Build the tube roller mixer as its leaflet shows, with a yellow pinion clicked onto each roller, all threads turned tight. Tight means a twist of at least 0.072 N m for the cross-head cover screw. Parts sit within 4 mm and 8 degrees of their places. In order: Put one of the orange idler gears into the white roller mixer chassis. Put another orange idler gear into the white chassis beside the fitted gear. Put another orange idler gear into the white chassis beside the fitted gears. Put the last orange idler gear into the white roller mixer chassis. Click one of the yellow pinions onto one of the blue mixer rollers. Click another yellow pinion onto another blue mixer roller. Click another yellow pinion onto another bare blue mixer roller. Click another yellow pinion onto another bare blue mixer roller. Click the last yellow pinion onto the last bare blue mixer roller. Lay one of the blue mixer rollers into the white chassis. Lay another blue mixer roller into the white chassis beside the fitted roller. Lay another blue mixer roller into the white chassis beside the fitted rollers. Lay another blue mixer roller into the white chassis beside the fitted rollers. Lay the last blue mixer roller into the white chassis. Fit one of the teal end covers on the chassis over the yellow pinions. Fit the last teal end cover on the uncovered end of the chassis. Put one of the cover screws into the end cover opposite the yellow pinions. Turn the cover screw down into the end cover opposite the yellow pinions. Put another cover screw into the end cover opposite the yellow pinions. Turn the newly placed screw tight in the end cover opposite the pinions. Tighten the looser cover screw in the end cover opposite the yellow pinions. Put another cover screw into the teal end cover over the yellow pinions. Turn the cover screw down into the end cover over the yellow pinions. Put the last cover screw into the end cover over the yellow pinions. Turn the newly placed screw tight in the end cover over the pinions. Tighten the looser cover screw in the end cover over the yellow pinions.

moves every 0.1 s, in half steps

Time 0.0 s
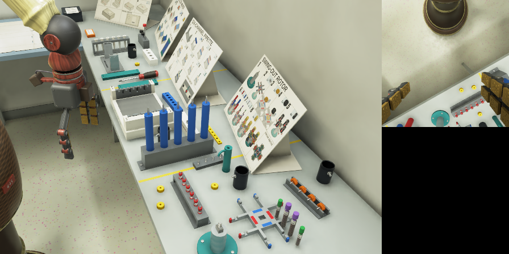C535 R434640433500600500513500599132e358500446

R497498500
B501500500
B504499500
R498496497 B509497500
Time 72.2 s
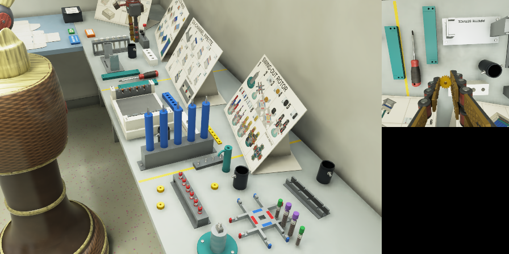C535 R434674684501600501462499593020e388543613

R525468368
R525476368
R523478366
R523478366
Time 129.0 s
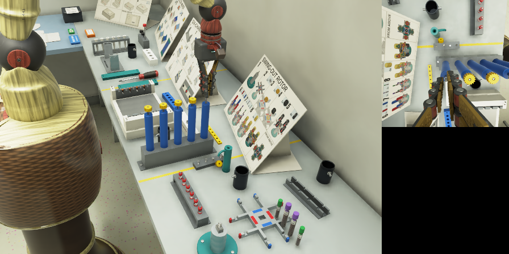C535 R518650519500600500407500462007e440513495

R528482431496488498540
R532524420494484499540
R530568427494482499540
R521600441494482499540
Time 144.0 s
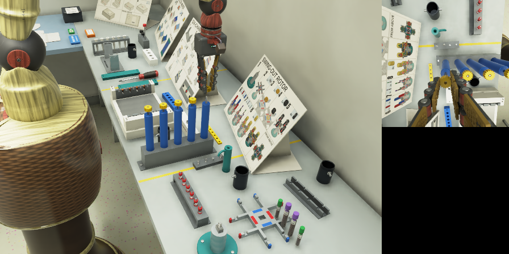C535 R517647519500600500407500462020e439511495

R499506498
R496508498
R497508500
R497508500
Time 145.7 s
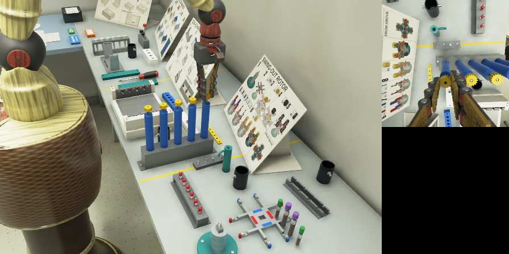C535 R517655520500600500407500462020e443514496

R496516498
R498518497
R495522496
R493526498
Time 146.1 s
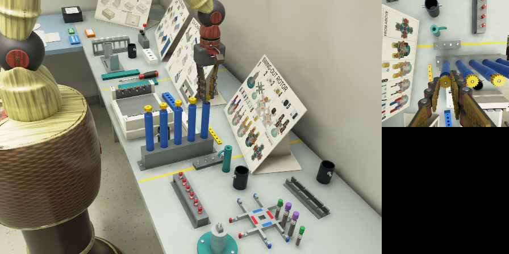C535 R517655520501600500407501462020e444515496

R493528498
R495526496
R495518496
R495510496
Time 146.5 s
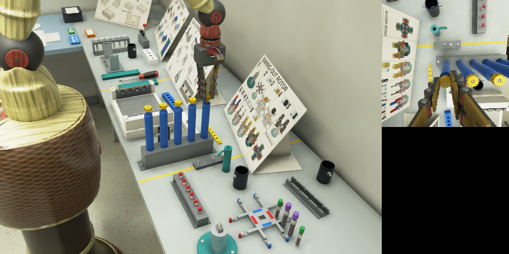C535 R518655520501600500407501462020e444515496

R495504496
R495500496501500502513
R495498496
hold
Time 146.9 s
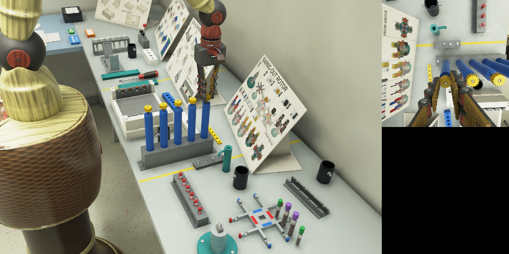C535 R518655520500600501407500463021e444515496

hold
hold
R498496497
hold
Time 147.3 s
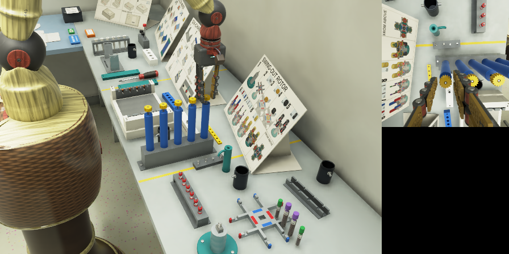C535 R517656520500600501407500462033e443515496

hold
hold
hold
hold
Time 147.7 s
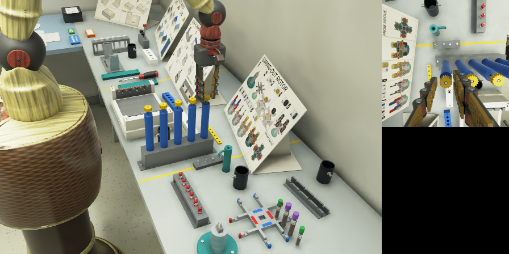C535 R517656520500600501407500462033e443515496

R498486497
R498478497
R499474498499500498500
R498480497
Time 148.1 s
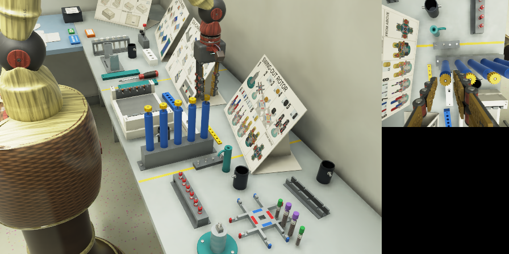C535 R517652520500600500407500462033e442513496

R499486498
R499494498
hold
R499498498500500500476
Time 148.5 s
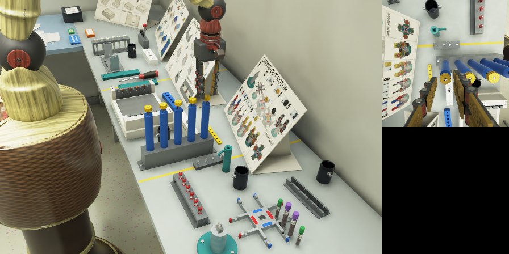C535 R517651520500600500407500462033e441513495

hold
hold
hold
hold
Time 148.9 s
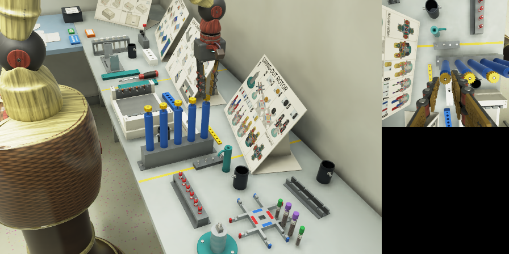C535 R517651520500600500407500462021e441513495

hold
hold
hold
R498498497
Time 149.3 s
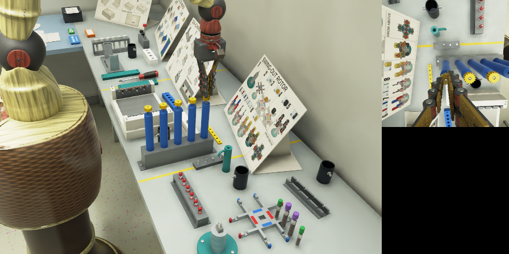C535 R517651520500600500407500462009e441513495

R498504497
R498510497
R496516498
R496518498
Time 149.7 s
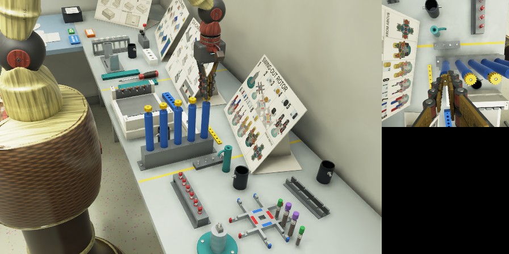C535 R517653520501600500407501462009e442513496

R493524498
R492532496
R494538495
R494542495
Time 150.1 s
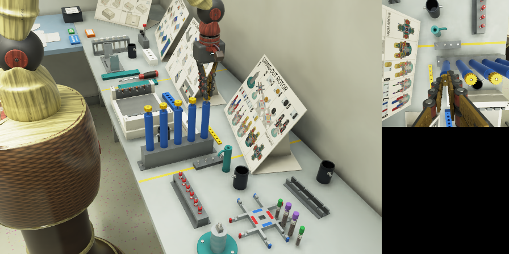C535 R517653520502600500407502462009e443514496

R491544494
R489542496
R492528496
R492514496
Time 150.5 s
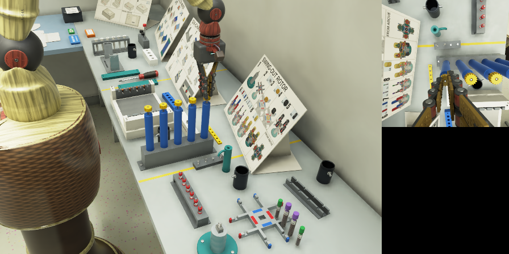C535 R517653520501600500407501462009e443514496

R495504496
R495494496
hold
R495492496
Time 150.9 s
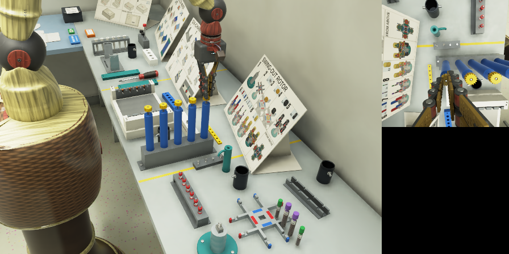C535 R517653520500600500407500462009e442513496

hold
R498494497
hold
hold
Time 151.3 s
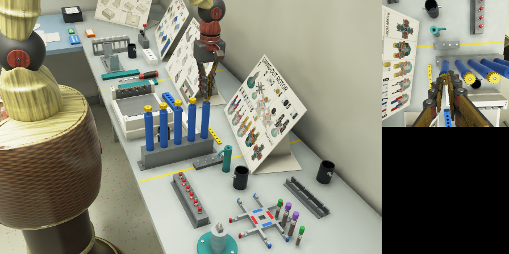C535 R517652520500600500407500462009e441513496

hold
hold
hold
hold
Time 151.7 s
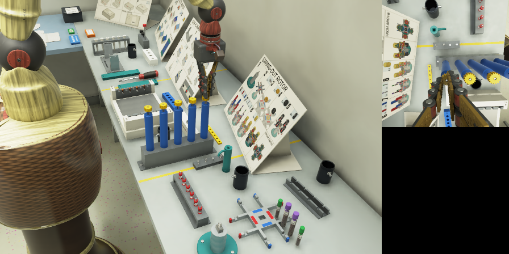C535 R517652520500600500407500462009e441513496

hold
hold
hold
hold
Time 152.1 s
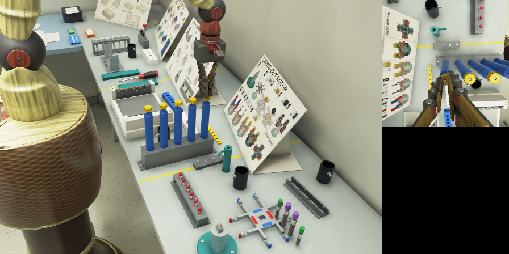C535 R517652520500600500407500462009e442513496

hold
hold
hold
hold
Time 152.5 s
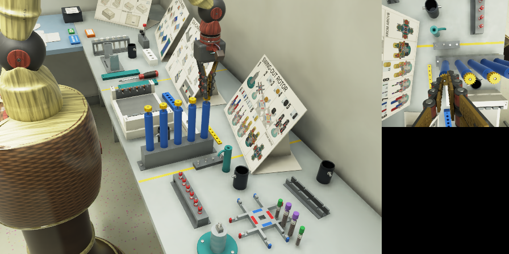C535 R517652520500600500407500462009e442513496

hold
hold
hold
hold
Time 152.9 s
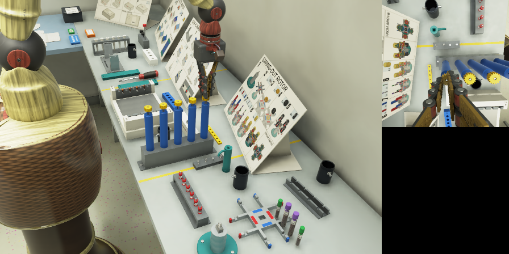C535 R517652520500600500407500462009e442513496

hold
hold
hold
hold
